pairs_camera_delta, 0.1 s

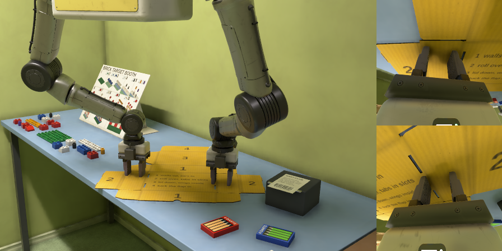R 108 175 1378, -1 96 27, 97 7 -23, 40. L -180 155 1442, 0 96 27, 97 7 -23, 39. Base. Camera 556, 1 -96 -27

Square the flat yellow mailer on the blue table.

R: position x=-37 y=+17 z=-40 rotation rx=-0.1 ry=+8.7 rz=+2.4 grip=+1 | L: position x=-25 y=+3 z=+6 rotation rx=-0.1 ry=+8.7 rz=+2.4 grip=+1 | base forward=+0 left=+0 turn_left=+0.0
